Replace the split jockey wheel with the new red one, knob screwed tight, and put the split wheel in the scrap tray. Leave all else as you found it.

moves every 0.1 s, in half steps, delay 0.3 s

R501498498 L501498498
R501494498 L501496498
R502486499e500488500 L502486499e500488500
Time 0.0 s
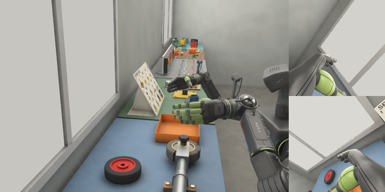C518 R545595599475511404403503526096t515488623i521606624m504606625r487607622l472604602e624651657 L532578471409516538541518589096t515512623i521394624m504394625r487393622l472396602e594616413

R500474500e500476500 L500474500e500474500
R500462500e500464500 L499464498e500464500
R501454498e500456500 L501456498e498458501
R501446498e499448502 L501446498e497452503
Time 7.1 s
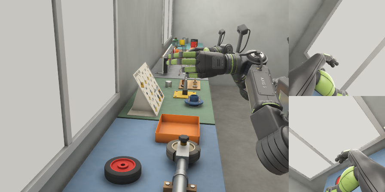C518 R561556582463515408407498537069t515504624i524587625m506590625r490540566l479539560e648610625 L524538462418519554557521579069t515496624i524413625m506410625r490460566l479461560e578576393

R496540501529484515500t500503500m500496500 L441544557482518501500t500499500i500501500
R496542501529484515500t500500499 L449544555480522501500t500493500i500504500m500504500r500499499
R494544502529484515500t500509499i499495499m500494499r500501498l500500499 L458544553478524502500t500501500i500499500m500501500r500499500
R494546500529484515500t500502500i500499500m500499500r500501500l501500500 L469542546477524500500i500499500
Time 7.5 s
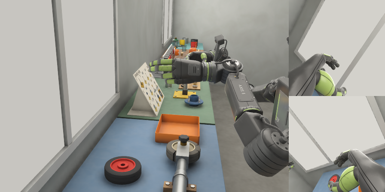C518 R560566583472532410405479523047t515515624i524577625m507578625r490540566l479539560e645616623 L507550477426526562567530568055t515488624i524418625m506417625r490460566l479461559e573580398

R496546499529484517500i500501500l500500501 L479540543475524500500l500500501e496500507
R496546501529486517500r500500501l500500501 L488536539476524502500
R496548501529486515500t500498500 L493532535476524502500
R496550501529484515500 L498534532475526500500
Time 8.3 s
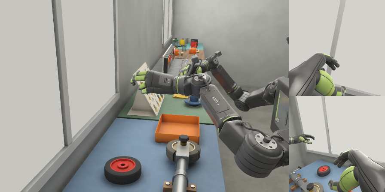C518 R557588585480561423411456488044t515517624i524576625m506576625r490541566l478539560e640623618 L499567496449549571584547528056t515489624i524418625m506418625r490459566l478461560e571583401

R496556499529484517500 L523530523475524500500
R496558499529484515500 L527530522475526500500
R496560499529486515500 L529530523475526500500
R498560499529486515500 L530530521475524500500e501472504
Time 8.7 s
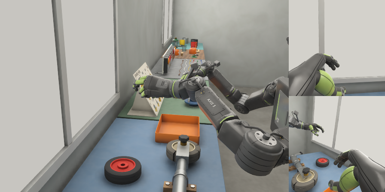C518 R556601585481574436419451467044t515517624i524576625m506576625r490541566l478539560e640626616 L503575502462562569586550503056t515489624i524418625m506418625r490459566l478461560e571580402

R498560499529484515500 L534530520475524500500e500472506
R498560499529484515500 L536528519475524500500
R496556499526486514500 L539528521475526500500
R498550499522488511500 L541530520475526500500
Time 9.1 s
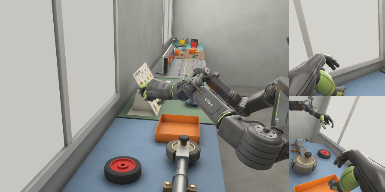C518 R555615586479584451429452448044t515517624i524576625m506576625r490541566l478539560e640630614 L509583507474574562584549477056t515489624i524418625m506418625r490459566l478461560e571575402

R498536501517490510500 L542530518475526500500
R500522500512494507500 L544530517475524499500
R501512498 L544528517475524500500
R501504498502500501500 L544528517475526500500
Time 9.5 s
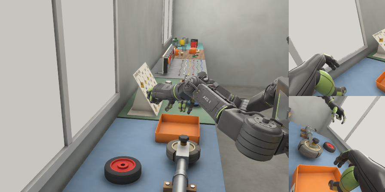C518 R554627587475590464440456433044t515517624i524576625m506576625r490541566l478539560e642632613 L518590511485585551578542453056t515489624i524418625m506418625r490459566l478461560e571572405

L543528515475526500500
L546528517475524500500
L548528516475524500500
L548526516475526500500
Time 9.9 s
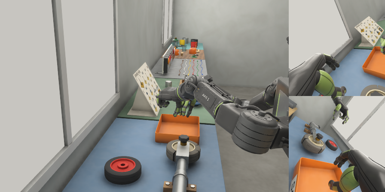C518 R553630587473591467442458430044t515517624i524576625m506576625r490541566l478539560e642633612 L527597515493593536567531432056t515489624i524418625m506418625r490459566l478461560e569570409

L545526515475524500500
L545526513475524500500
L541524512477522500500e492486533
L536520511482518501500
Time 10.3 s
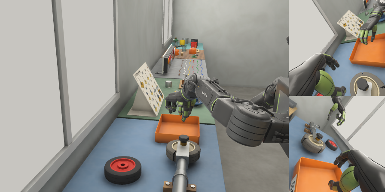C518 R553630587473591467442458430044t515517624i524576625m506576625r490541566l478539560e642633612 L537604519498598519552517416056t515489624i524418625m506418625r490459566l478461560e566568416

L529514509487514499500
L520508505492510500500
L511504501494506502500
L506500498498502501500
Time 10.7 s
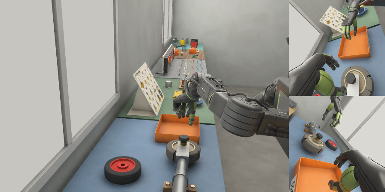C518 R553630587473591467442458430044t515517624i524576625m506576625r490541566l478539560e642633612 L546609521500600503538503408056t515489624i524418625m506418625r490459566l478461560e565565422

hold
hold
L501498498
hold
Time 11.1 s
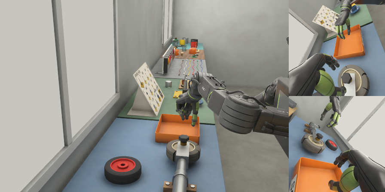C518 R553630587473591467442458430044t515517624i524576625m506576625r490541566l478539560e642633612 L547610522500600500535500406056t515489624i524418625m506418625r490459566l478461560e565565423

R503496497
R503496495 L503496495
R503496495
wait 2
L498508501
L495522504500498500500
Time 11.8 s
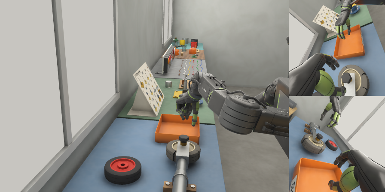C518 R554630587473591467442458430044t515517624i524576625m506576625r490541566l478539560e642633612 L547610521500600500535500406056t515489624i524418625m506418625r490459566l478461560e565565423

L490542509500496500500
L487556512500494500500
L490564509500494500500
L495560504e494524508
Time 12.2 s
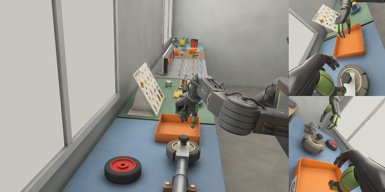C518 R554630587473591467442458430044t515517624i524576625m506576625r490541566l478539560e642633612 L546615523500600500537500407056t515489624i524418625m506418625r490459566l478461560e564568424

L500546500502498499500
L501530498
L501518498
L501508498
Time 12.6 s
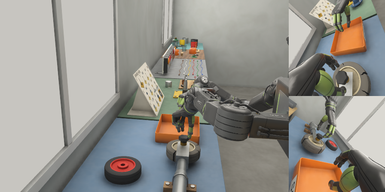C518 R554630587473591467442458430044t515517624i524576625m506576625r490541566l478539560e642633612 L544628524501600500539500408056t515489624i524418625m506418625r490459566l478461560e562573426

hold
hold
L501498498t500494500i500506500m500506500
Lt500488500i500512500m500512500
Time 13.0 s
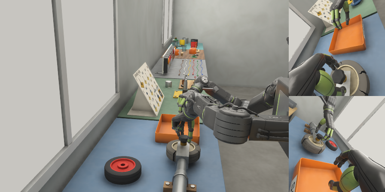C518 R554630587473591467442458430044t515517624i524576625m506576625r490541566l478539560e642633613 L544631524501600500540500408056t515489624i524418625m506418625r490459566l478461560e562575426

Lt500488500i500512500m500512500
Lt500499500i500501500m500501500
Lt501490498i499503499m500505498r500500499l501500499
Lt502476493i499510497m500511495r500500497l501500497
Lt501481495i499509498m500510497
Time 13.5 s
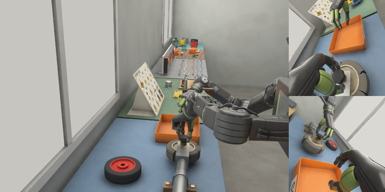C518 R554630587473591467442458430044t515517624i524576625m506576625r490541566l478539560e642633613 L544631525500600500540500408038t515480625i524428626m506426626r490459566l478461560e562575426

L501498498501498502500t501480494i499509498m500511496r500500497l501500497
Lt501477493i498511498m500513496r500500497l501500497
L502496499500496500500t501475492i498512497m500514495
L502496499500494500500t502472491i498515497m500518495r500500497l500500498
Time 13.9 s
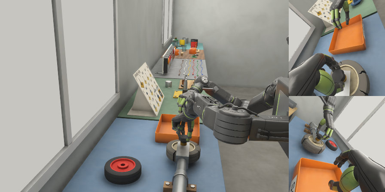C518 R554630587473591467442458430044t515517624i524576625m506576625r490541566l478539560e642633612 L544631524500600500540500409034t516476624i524428625m506427625r490459563l479461557e562575426

L501496498500488500500t502471491i499516497r500500497l500500498
L501496498500480500500i499515497l500500498
L501498498500464500500t502473492i498513497m500516495r500499497l500499498
L501498496500444500500t502476493i498510497m499514495
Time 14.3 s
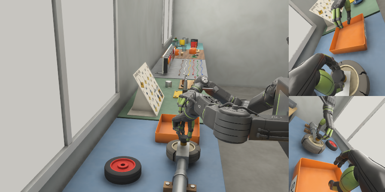C518 R554630587473591467442458430044t515517624i524576625m506576625r490541566l478539560e642633612 L544631525500600500545500411033t515477624i524430625m506428625r490460560l479461554e562574427

L501498496500420500500t502479495i498509498m499513496l500499499e493504543
L501498496500402500500t502480495m499513496r499499499l500499499
L501498496500392500500
L501498496500390500500t501483496i498509498m500511497r500499499l500499499e500494599
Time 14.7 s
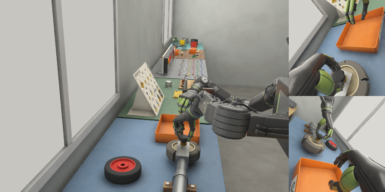C518 R554630587473591467442458430044t515517624i524576625m506576625r490541566l478539560e642633613 L544631525500600500577500436033t515477624i524430625m506427626r490459557l479460552e561573432

L501498496498392501500t500485496i498508498m500510497r500499499e509482601
L500498494498394501500
L502498493500410500500t501481495i498509497m500511496
L504498493500434500500t501477493i498511497m500513495
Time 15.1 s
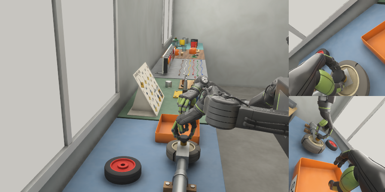C518 R554630587473591467442458430044t515517624i524576625m506576625r490541566l478539560e642633613 L544631525500600500598500520033t516477624i524429625m506428626r490458556l478459551e561572451

L504498493499464498500t501472491i498514496m500515494
Lt501469489i498515496m500516494
Lt501468489m500517494
Lt500469489
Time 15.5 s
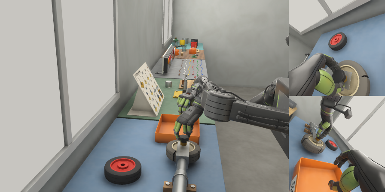C518 R553630587473591467442458430044t515517624i524576625m506576625r490541566l478539560e642633613 L544631525500600500582500557033t517477624i524430625m506429625r490457556l478458551e563574463

Lt500476493i498512497m500513496
L502498493t500492498i499504499m500504499
Lt500501500i500499500m500499500
L498500492500500500500t500503500i500497500m500497500
L494502491t499504500i500495500m500495500
L491502490t497507500i499491500m500493500r500500503l500501504
L486504493t496506500i499494500r500501504l500501503
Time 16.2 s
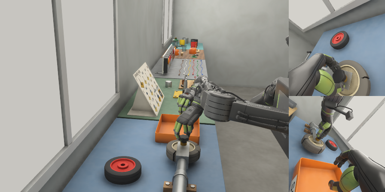C518 R554630587473591467442458430044t515517624i524576625m506576625r490541566l478539560e642633613 L544631525500600500581500558036t518479624i525428625m507427625r490457556l478458551e563574463

L472504503t496504500r500502507l501502506e503496510
L458500512t496501500r500501504l500500503
L454496498t498497500r500500504l500500503
L458498474t499494500r500500502l500500502e497490480
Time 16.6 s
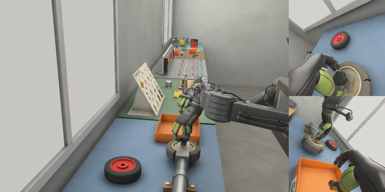C518 R554630587473591467442458430044t515517624i524576625m506576625r490541566l478539560e642633612 L541632524500600500581500558054t516490624i524421625m507421625r490458559l478460554e563574463

L473498453t499491499r500500502e493484460
L497498443t496490499r500500502
L527498447t491492499r500500502l501500501
L551500466t489499500r500501501
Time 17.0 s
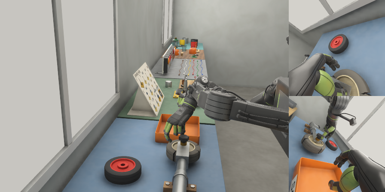C518 R554630587473591467442457430044t515517624i524576625m506576625r490541566l478539560e642633612 L532632523500600500581500559057t519493625i524421625m507420625r490459564l478460558e563572460

L560500498t491504500r500501501
L552500525t496507501l500501501e507490533
L529500546t499508501e511488549
L504498553t503508501
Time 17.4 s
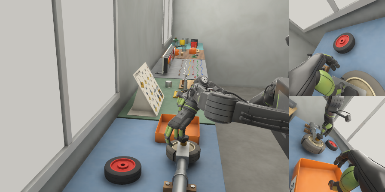C518 R553630586473591468442458430044t515517624i524576625m506576625r490541566l478539560e642633612 L537631514500600500581500559043t512479623i524421625m507420625r490460566l479460559e562572454

L479498543t506506501e507518540
L459498526t509502501e502526522
L449498497t509497501
L453498473t507494500e495498483
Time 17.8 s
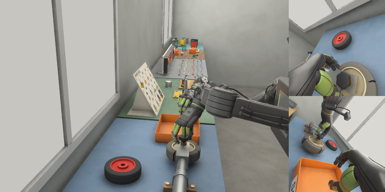C518 R554630587473591467442458430044t515517624i524576625m506576625r490541566l478539560e642633612 L540631524500600500581500558055t508491624i524421625m507420625r490460566l478461560e564571463

L475498453t503491500e493488465
L499498444t499490500
L528498451t495492500
L549498468t492498500
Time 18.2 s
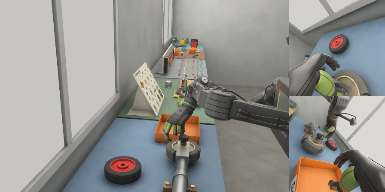C518 R553630587473591467442458430044t515517624i524576625m506576625r490541566l478539560e642633612 L531631522500600500581500559056t520492625i524421625m507420625r490460566l478461560e563572460

L557500497t491504500
L554500525t493509500e508486529
L533500547t496512500
L506500554t501512500
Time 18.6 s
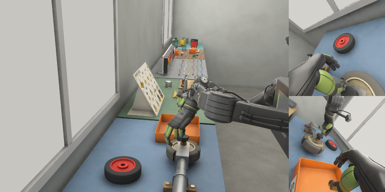C518 R553630586473591467442458430044t515517624i524576625m506576625r490541566l478539560e642633612 L536631514500600500581500559040t517476624i524421625m507420625r490460566l478461560e562571454

L477498546t505508501e507516542
L458498528t508503501e502526524
L451498497t508498501
L457498470t506495501e495498481
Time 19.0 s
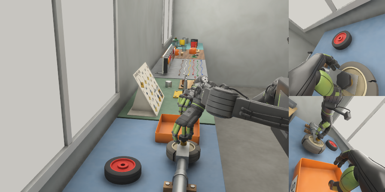C518 R554630587473591467442457430044t515517624i524576625m506576625r490541566l478539560e642633612 L541631523500600500581500558054t508490623i524421625m507420625r490460566l478461560e564571463

L477498452t503492500e492490463
L502498446t499491500e491490453
L528498451t494492500
L549500466
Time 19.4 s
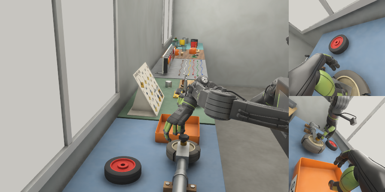C518 R553630587473591467442458430044t515517624i524576625m506576625r490541566l478539560e642633613 L531631522500600500581500559058t520494624i524421625m507420625r490460566l478461560e563572460

L559500496t490503500
L556502524t492509500e506492531
L536502548t495511501e512488551
L507500556t500512501e512498553
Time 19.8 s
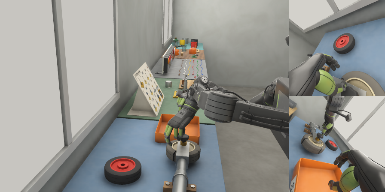C518 R553630586473591467442458430044t515517624i524576625m506576625r490541566l478539560e642633612 L536631514500600500581500559041t518476624i524421625m507420625r490460566l478461560e562571454

L477498546t505508501e507518542
L457498526t508503501e502526522
L451498497t508499501
L457496472t506495500
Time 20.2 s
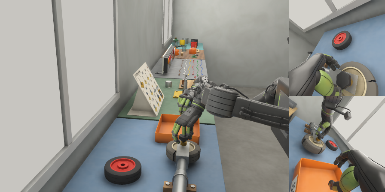C518 R554630587473591467442457430044t515517624i524576625m506576625r490541566l478539560e642633612 L541631523500600500581500558054t507490624i524421625m507420625r490460566l478461560e564571464

L479498452t503492500e493488465
L501498444t499490500
L528498451t494491500
L551500466
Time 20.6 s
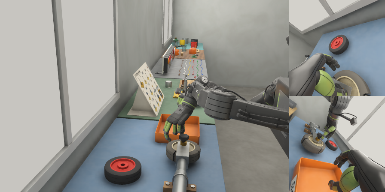C518 R553630587473591467442458430044t515517624i524576625m506576625r490541566l478539560e642633613 L531631523500600500581500558058t520494625i524421625m507420625r490460566l478461560e563572460

L559500496t490503500
L554502525t492509500e508486529
L535502546t496511500
L509500556t501512501
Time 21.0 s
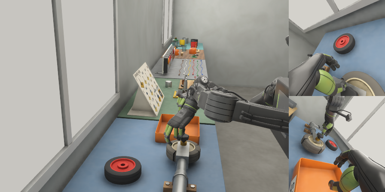C518 R553630586473591467442458430044t515517624i524576625m506576625r490541566l478539560e642633612 L536630514500600500581500559041t517476624i524421625m507420625r490460566l478461560e562571454

L479498545t505508501e507516542
L459498524t507502501e502524522
L453500494t505499500
L459498472t503497500
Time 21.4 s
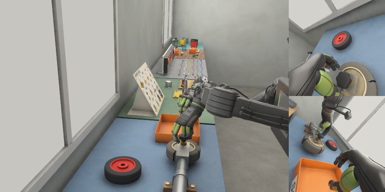C518 R554630587473591467442457430044t515517624i524576625m506576625r490541566l478539560e642633612 L541631524500600500581500558054t509489624i524421625m507420625r490460566l478461560e564571464

L479498454t501496500e493490465
L504498447t498495500e492488455
L531498452t494497500e493490460
L552500469t491501500
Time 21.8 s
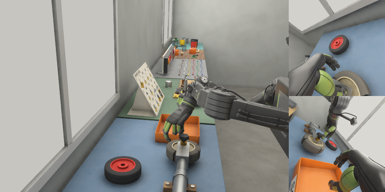C518 R553630587473591467442458430044t515517624i524576625m506576625r490541566l478539560e642633612 L531631521500600500581500559053t521489624i524421625m507420625r490460566l478461560e563572460

L560502498t492506500
L555502527t496509500e507494533
L539500552t499507500e513490555
L523500560t502505500e512508561
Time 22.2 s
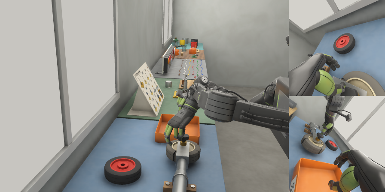C518 R553630586473591467442458430044t515517624i524576625m506576625r490541566l478539560e642633612 L537630514500600500581500559044t514480624i524421625m507420625r490460566l478461560e562571454

L512508538t504502500e505528542
L507518511t503493500i500506500m500506500e499528513
L503522495t503487500i500512500m500512500e497526505
L503526495t502487500i500512500m500512500e498518501
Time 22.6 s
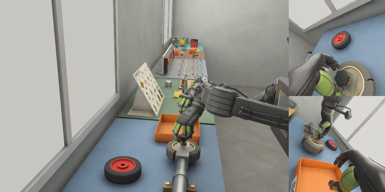C518 R554630587473591467442457430044t515517624i524576625m506576625r490541566l478539560e642633612 L543631525500600500581500558053t512489624i524421625m507420625r490460566l478461560e564572464

L501522498t501489500i500512500m500512500e499518502
L502514499t500491500i500504500m500505500e499522502
L502504499t500492500i500505500m500505500
Lt501496499i499503499m500504498r500500499
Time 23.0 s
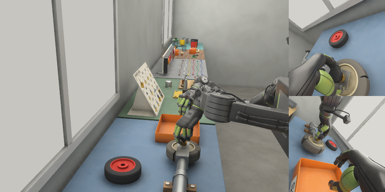C518 R554630586473591467442458430044t515517624i524576625m506576625r490541566l478539560e642633612 L544637525500600500581500558030t515477624i524432625m507432625r490460566l478461560e563577464

Lt502480493i498512496m499512494r500500497l501499498
Lt504466484i497518492m499519490
L503496497t504464484i497518493m499519491r500500497l501499497
L501488498t505462482i497521492m499521490r500500497e499506498
